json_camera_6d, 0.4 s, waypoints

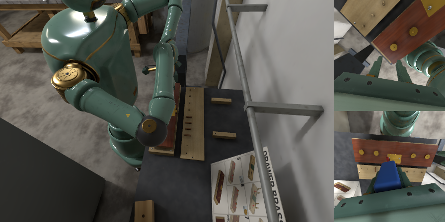R 4 -86 741, 4 57 82, -17 -80 57, 42. L 10 -213 960, 6 57 82, -87 43 -24, 38. Base. Camera 811, -6 -57 -82
{"right": {"position": [0.004, -0.086, 0.741], "rotation": [-0.985, 0.164, -0.062, -0.169, -0.803, 0.572], "gripper": 0.042}, "left": {"position": [0.010, -0.213, 0.960], "rotation": [0.492, 0.697, -0.522, -0.869, 0.433, -0.241], "gripper": 0.038}, "base": [0.000, 0.000, 0.000]}

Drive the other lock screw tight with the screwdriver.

{"right": {"position": [0.005, -0.084, 0.743], "rotation": [-0.985, 0.164, -0.062, -0.169, -0.802, 0.572], "gripper": 0.028}, "left": {"position": [0.010, -0.213, 0.960], "rotation": [0.492, 0.697, -0.522, -0.869, 0.433, -0.241], "gripper": 0.038}, "base": [0.000, 0.000, 0.000]}
